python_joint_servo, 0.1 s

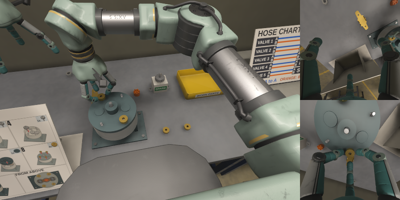R joints 96 -2 -88 83 -122 114 140, 461 100 186, 0 0 -100, 4 100 0, 36, tips 0 -26 146, 22 13 146, -23 13 147. L joints 120 39 -110 77 -106 116 -93, 555 288 308, 0 0 -100, 0 -100 0, 142, tips 0 82 147, 71 -41 147, -71 -41 147. Torso joints 347. Camera 101 -10 575, 60 -12 -79, -18 -98 0
right.servo_j([1.671, -0.028, -1.532, 1.454, -2.129, 1.982, 2.445])
right.gripper.move(0.036)
right.move_thumb(0.000, -0.026, 0.146)
right.move_index(0.022, 0.013, 0.146)
right.move_middle(-0.023, 0.013, 0.147)
left.servo_j([2.093, 0.676, -1.920, 1.350, -1.857, 2.026, -1.627])
left.gripper.move(0.142)
left.move_thumb(0.000, 0.082, 0.147)
left.move_index(0.071, -0.041, 0.147)
left.move_middle(-0.071, -0.041, 0.147)
torso.move(0.347)

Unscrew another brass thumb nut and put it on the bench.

right.servo_j([1.634, -0.028, -1.533, 1.463, -2.165, 1.968, 2.555])
right.move_index(0.023, 0.013, 0.146)
right.move_middle(-0.022, 0.013, 0.147)
